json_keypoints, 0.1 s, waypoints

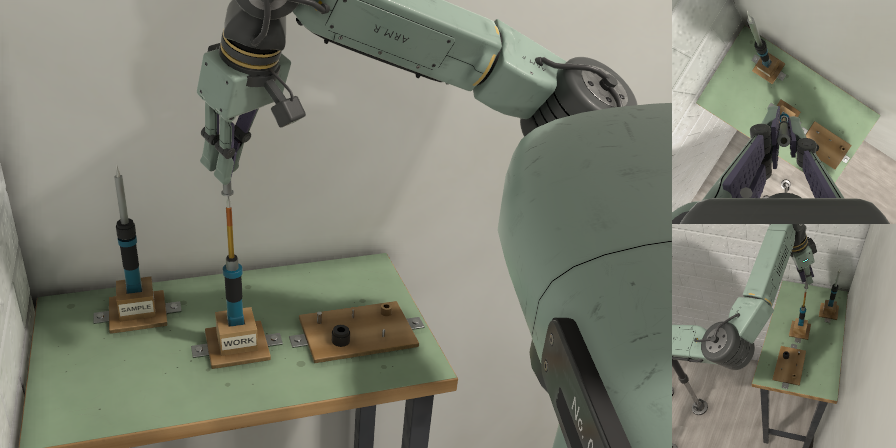R 606 410 286, 23 25 -94, 73 -68 0, 9. Base. Camera -206 294 692, 85 -2 -52, -1 -100 2
{"arm": {"points": [577.8, 380.0, 399.0, 594.9, 420.0, 286.2, 616.2, 400.1, 286.2]}, "base": [0.0, 0.0, 0.000]}

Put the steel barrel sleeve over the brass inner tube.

{"arm": {"points": [579.4, 380.6, 376.3, 599.7, 417.7, 263.5, 614.3, 404.0, 263.5]}, "base": [0.3, 0.2, 0.000]}
